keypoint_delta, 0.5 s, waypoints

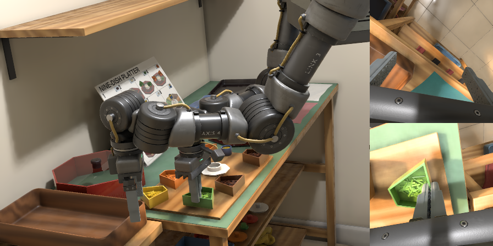R -37 652 1357, -1 100 0, -47 0 -88, 2. L -159 539 1118, 0 100 0, 2 0 -100, 110. Base. Camera 695, -3 31 95, 99 10 0

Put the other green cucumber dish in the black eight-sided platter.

R508474522499500496503500504 L500500500500500500500500500 B500500500
